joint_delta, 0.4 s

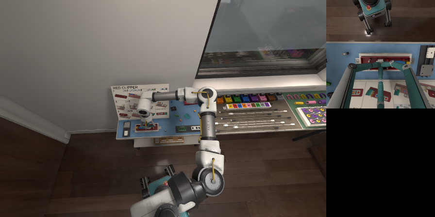R joints 102 34 -108 99 -85 76 -158, 503 -75 51, 0 0 -100, 76 65 0, 2, tips 0 -8 198, 6 4 198, -6 4 199. Torso joints 305. Base. Head -22 60. Camera 97 -32 1010, 46 -19 -87, -38 -92 0

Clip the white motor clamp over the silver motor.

R486495493492490490498501t500515494i481489491m520488491 T499 B500500500
